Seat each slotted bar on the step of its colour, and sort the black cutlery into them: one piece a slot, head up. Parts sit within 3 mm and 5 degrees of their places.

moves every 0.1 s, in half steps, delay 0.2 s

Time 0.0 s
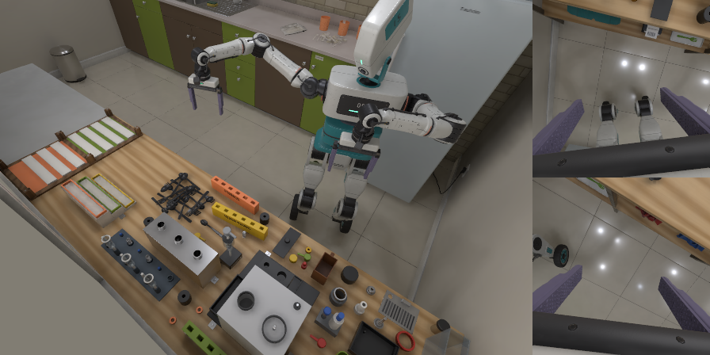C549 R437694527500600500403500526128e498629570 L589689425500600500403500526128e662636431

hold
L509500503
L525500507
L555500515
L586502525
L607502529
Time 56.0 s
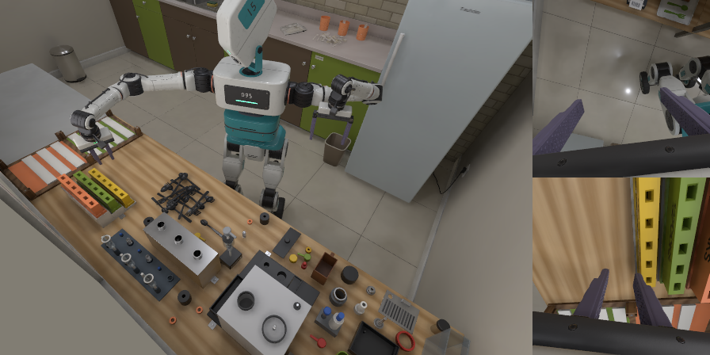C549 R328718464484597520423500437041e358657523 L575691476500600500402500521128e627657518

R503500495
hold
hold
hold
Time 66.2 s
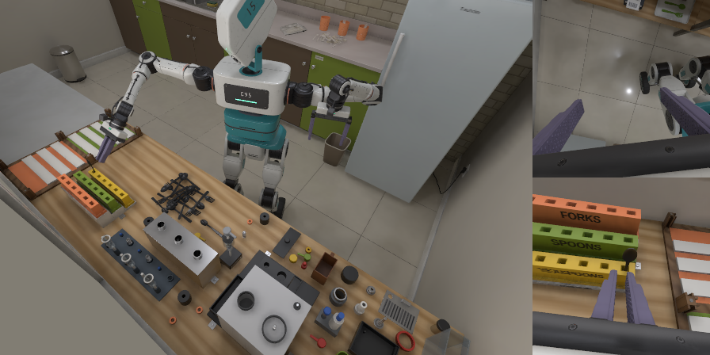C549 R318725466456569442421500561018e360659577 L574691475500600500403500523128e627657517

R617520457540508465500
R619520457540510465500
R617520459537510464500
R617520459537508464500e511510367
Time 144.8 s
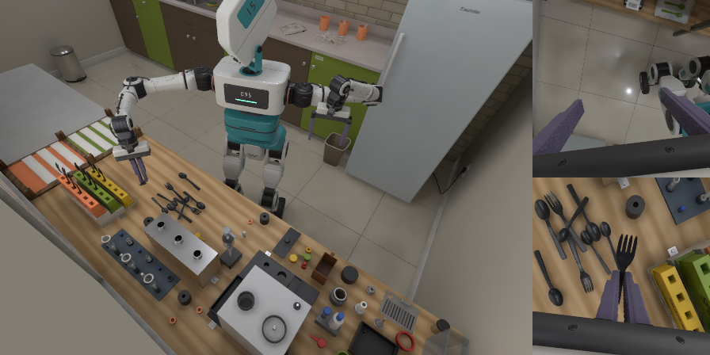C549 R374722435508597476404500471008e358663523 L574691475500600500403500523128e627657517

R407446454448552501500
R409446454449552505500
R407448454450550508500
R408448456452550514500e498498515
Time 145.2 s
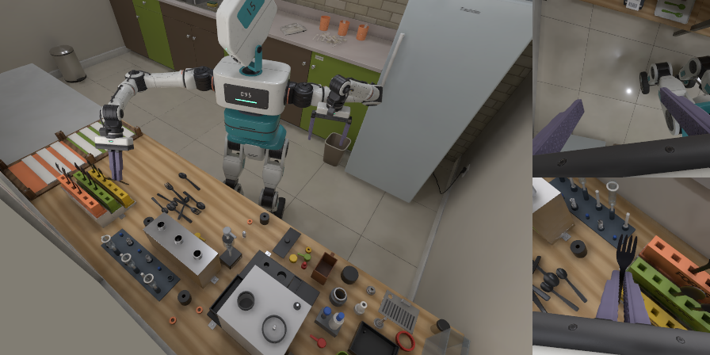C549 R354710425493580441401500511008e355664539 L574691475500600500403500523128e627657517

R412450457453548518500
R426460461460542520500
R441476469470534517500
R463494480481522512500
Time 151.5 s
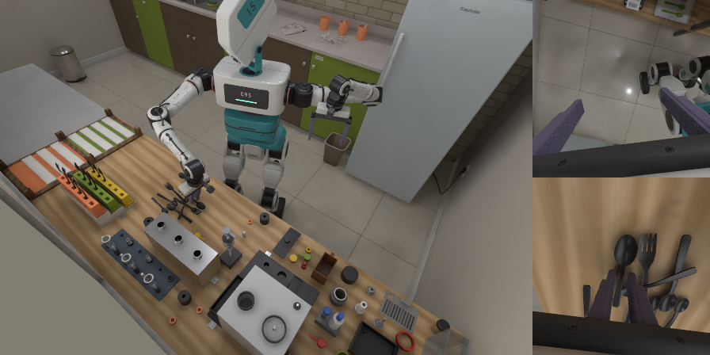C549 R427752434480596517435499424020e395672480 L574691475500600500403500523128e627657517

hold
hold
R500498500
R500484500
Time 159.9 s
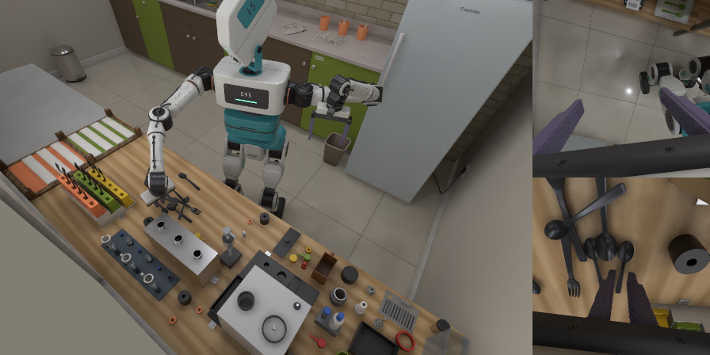C549 R390749425470591528433500426020e398672479 L574691475500600500403500523128e627657517

hold
R500500500
hold
hold
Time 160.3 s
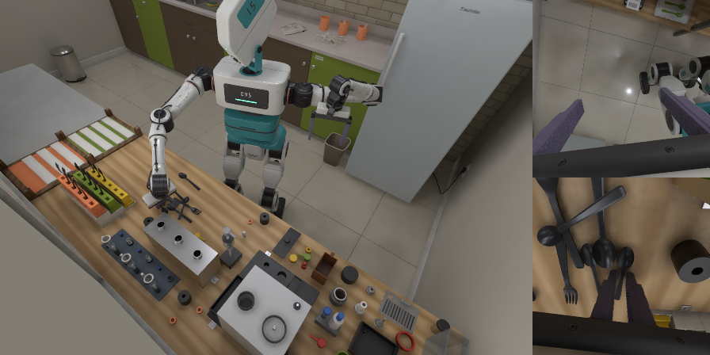C549 R390752425469591527433499426007e398674479 L574691475500600500403500523128e627657517

R500488500
R500472500e494478500
R493454506494506493500
R484438517488518487500
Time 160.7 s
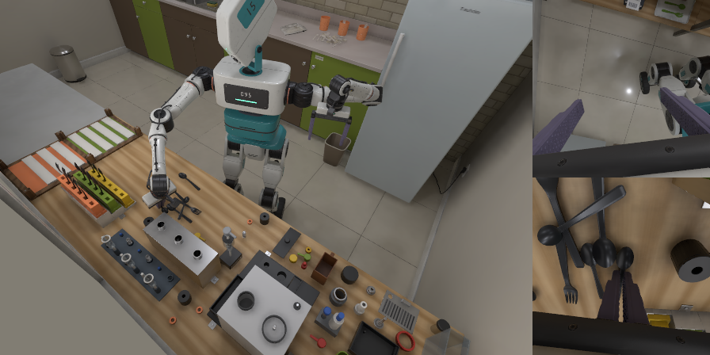C549 R390751425469591527433499426006e398674479 L574691475500600500403500523128e627657517

R474434533477530478500
R465438546466540470500
R461442551460546470500
R461444551457550473500
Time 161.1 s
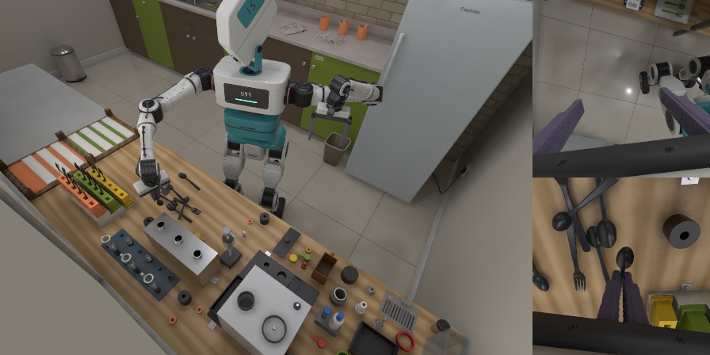C549 R387739429480596520424498435006e383666488 L574691475500600500403500523128e627657517

R457448546454550478500
R452452541451548481500
R446454530450548486500
R440456522450548492500
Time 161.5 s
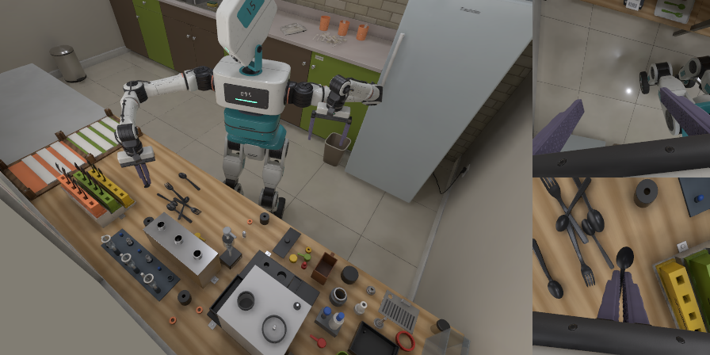C549 R378727439502599489406498467006e360664520 L574691475500600500403500523128e627657517

R435462513449546498500
R429466508449546503500
R421468500448548507500
R417472493450548513500
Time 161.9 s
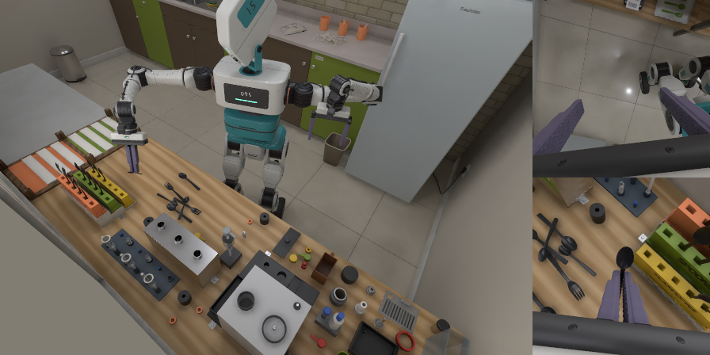C549 R364718445497588452400499504006e355662551 L574691475500600500403500523128e627657517

R419474488453546516500
R423476487456544519500
R433494491462538520500
R447518491472530517500
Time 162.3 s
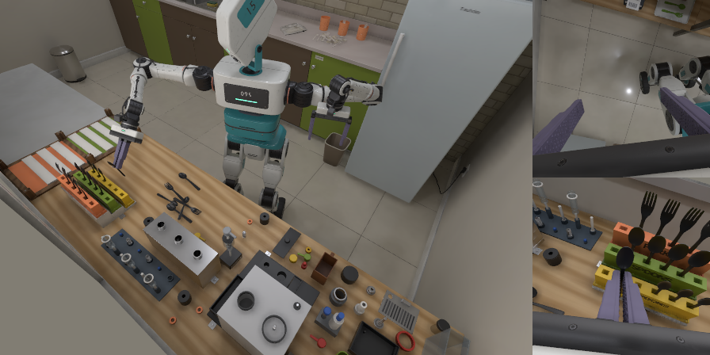C549 R347711443469563429408499539006e357660566 L574691475500600500403500523128e627657517

R467532493483518511500
R486534496492508507500
R496526501
hold
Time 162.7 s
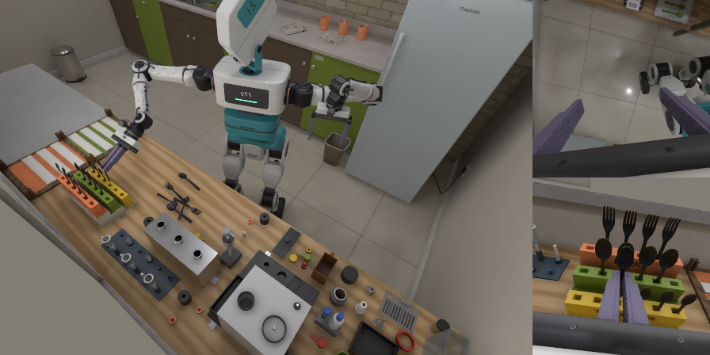C549 R335714441447542426419500558006e356663561 L574691475500600500403500523128e627657517

hold
R500500500
R499506498
R499514496498498501500
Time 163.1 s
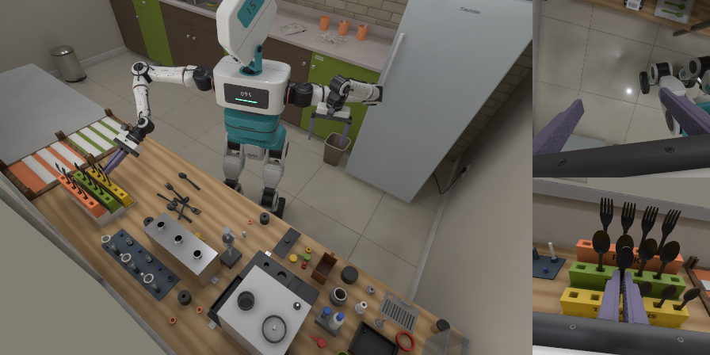C549 R335717442446540426419500559006e356664560 L574691475500600500403500523128e627657517

R499522496
R499530498
R499540498
R499548498
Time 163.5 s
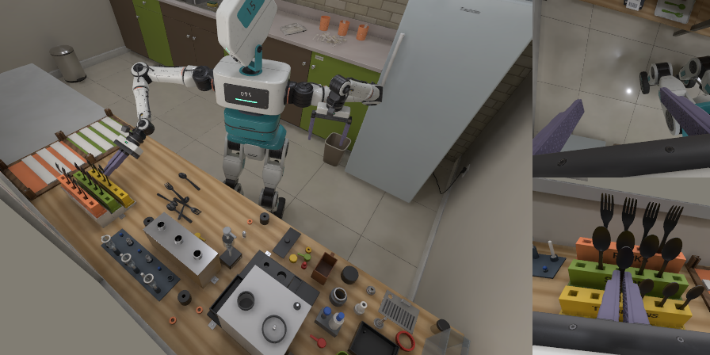C549 R335720441446540426419500559006e355664559 L574691475500600500403500523128e627657517

R498546499
R498538501
R500520500
hold
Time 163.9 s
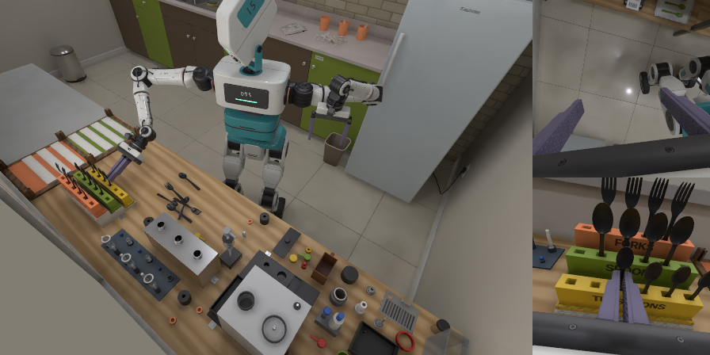C549 R334730441446539426419500559006e355667555 L574691475500600500403500523128e627657517

R500500500
hold
R500500500500500500510
R500500500500500500509
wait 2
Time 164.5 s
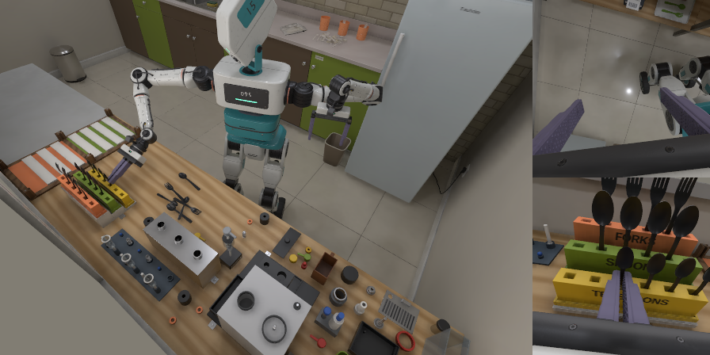C549 R334732441446540426419500559006e355668554 L574691475500600500403500523128e627657517

hold
hold
R501498502
R508494512
R517488524
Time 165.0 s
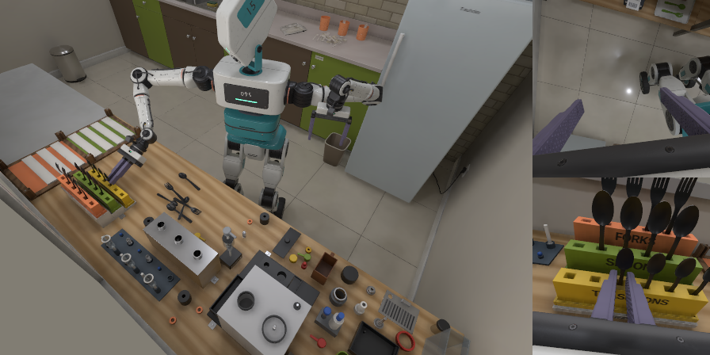C549 R334732441446540426419500559015e355668554 L574691475500600500403500523128e627657517

R529482533502498499500
R539480534505494496505
R553490518516482491500
R563498500525470486500
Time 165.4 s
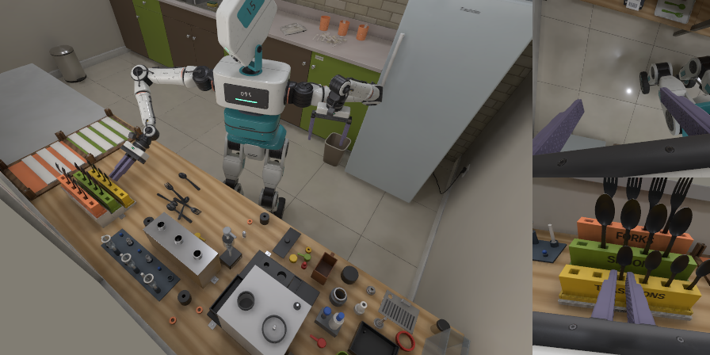C549 R338730445447540426419500558015e355666558 L574691475500600500403500523128e627657517

R567504487530464483500
R567508480533462484500
R566508476536460487500
R570510475538458489500
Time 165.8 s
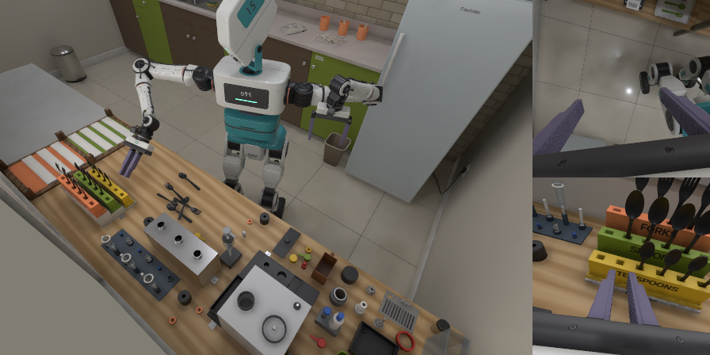C549 R351729447465557426409499542020e356662564 L574691475500600500403500523128e627657517

R576512476541456492500
R583514476544452495500
R588514474548450499500
R588512474549448504500e510514366
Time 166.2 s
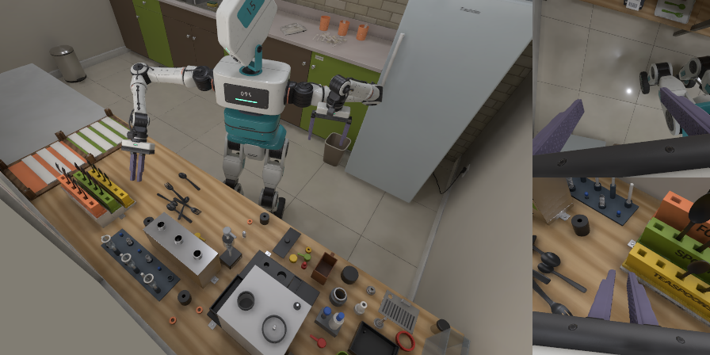C549 R366731442492578439401499511020e355664555 L574691475500600500403500523128e627657517

R586512475548448509500
R586512473546450514500
R586514475545452518500
R584512473542452523500
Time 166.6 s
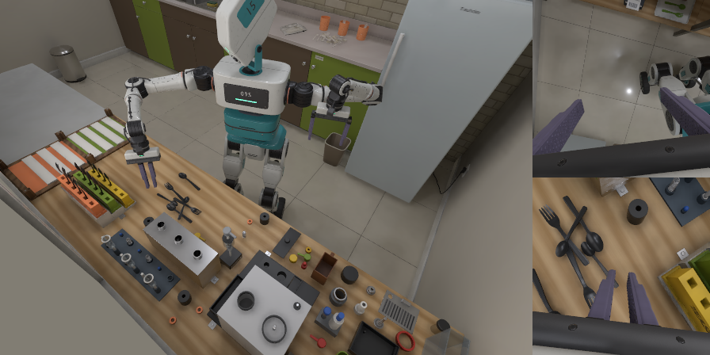C549 R385733436508595471404499472020e358668527 L574691475500600500403500523128e627657517

R584512473540450528500
R586512473536450531500e617488374
R584512473532452532500e632488388
R574518476526458532500
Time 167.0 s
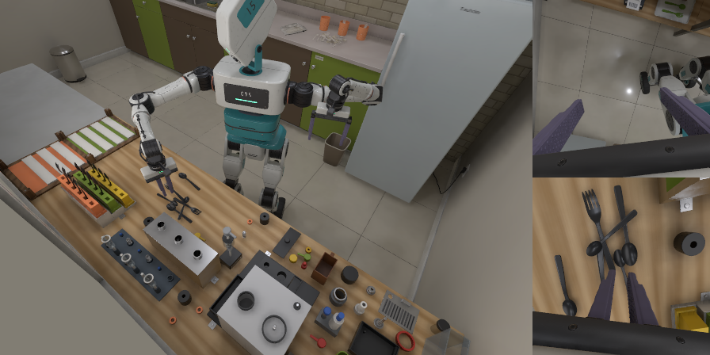C549 R404736430496600505422500438020e375668495 L574691475500600500403500523128e627657517

R561526480518464526500
R536530487511478516500
R517528495505490509500
R506518498
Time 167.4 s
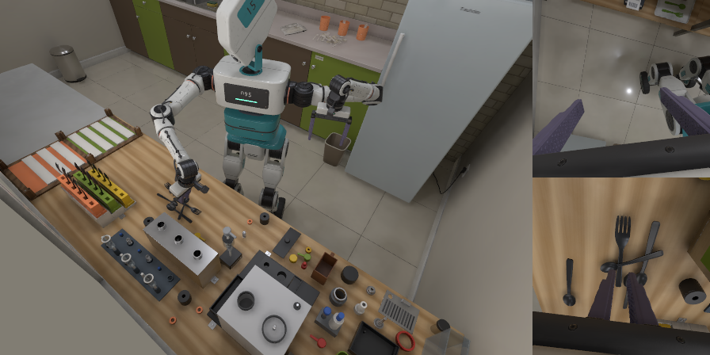C549 R420740425469593520446500416020e403668476 L574691475500600500403500523128e627657517

hold
hold
R500500500498498499496
R500496500498492499500
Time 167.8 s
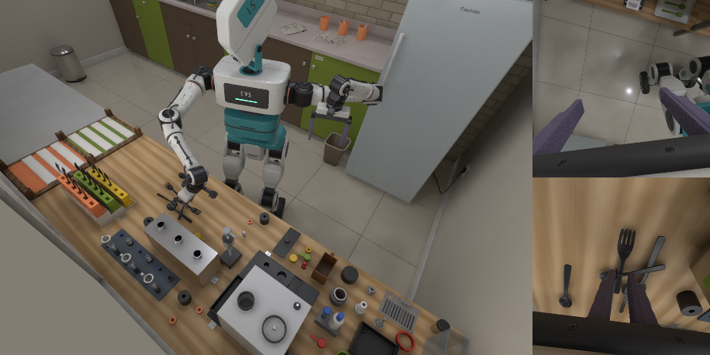C549 R422744425464591521450500414020e408670474 L574691475500600500403500523128e627657517

R498492499499482496500
R496486499498464494500
R493480498498448492500
R495476497498438492500
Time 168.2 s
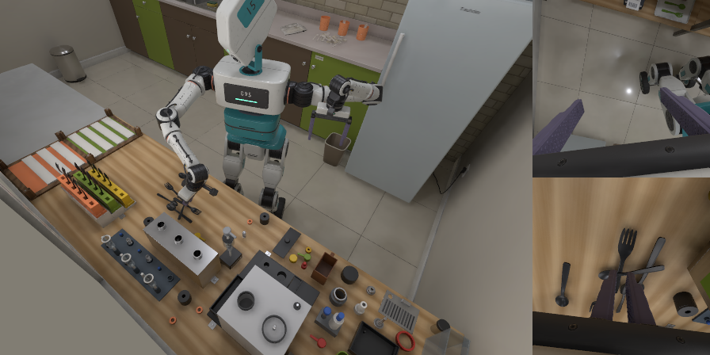C549 R422743424464592517456499410016e406669475 L574691475500600500403500523128e627657517

R494478500500432494500e450474523
R493480498501432498500e457472523
R493482498501432502500
R493484498498432507500
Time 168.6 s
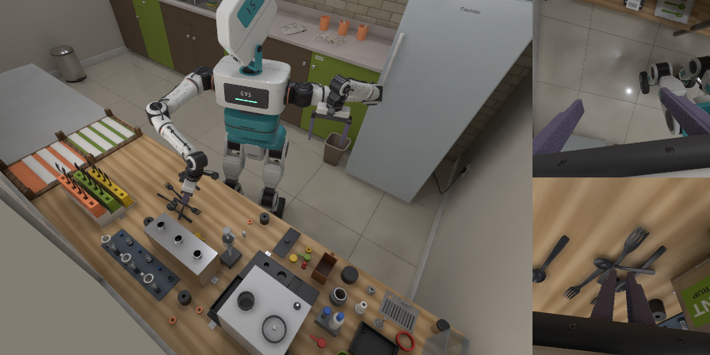C549 R421738424465594499500499400016e394665480 L574691475500600500403500523128e627657517

R494488500495432510500
R493492498491434513500
R493496498487436519500
R493500498479440521500
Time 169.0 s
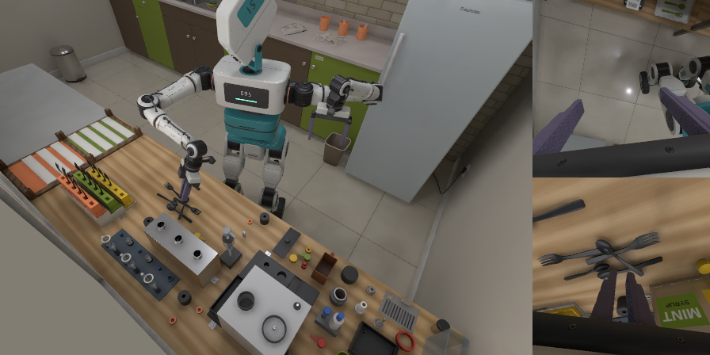C549 R419735424466592479551499414016e385661486 L574691475500600500403500523128e627656518

R493504498473442521500
R493506498468444520500e456504548
R495508497463446517500
R495514497464448513500
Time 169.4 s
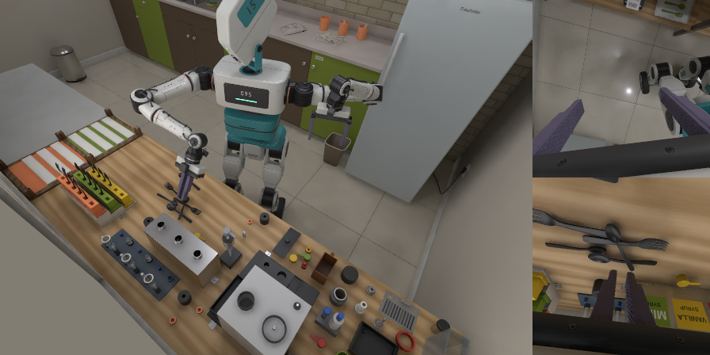C549 R418735423469581450585499447016e376660494 L574691475500600500403500523128e627656518

R496522499467454510500
R498528501478470504500
R500528500490484501500
R499516498
